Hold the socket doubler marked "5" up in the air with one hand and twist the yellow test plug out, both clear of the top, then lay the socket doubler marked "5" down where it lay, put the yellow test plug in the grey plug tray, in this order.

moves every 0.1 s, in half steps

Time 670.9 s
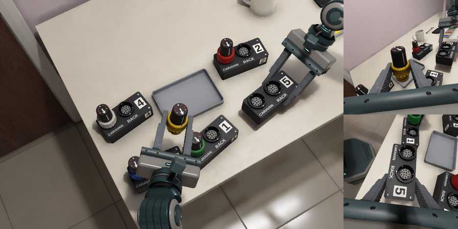C565 R562763384455581463437500577070e658699354 L496726353511535593597516482049e504739214

R506564499 L478536510493502492500
R504538498 L485526506
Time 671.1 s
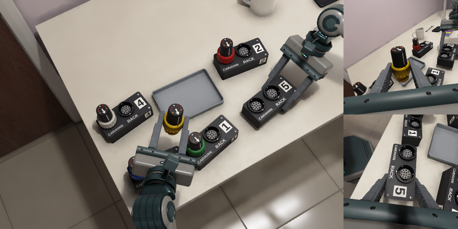C565 R563770384456582464437500578070e657701354 L494730354513536592597513481049e503738215

R504520498 L490516503498500496500
hold
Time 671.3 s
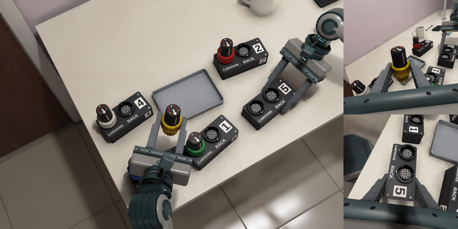C565 R563772384456582464437500578070e657702354 L493732354514537592597512481049e503738215

hold
R501500497
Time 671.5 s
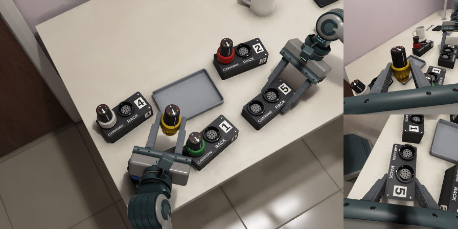C565 R563772384456582464437500578070e657702354 L492732355514537592597512481049e503738215

hold
L501498497
hold
R502496499500500500500
hold
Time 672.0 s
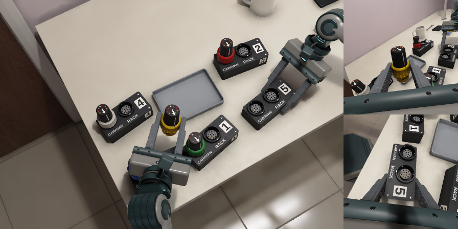C565 R563773384456582464437500578070e657702354 L492733354514537592597512481049e503738215

hold
hold
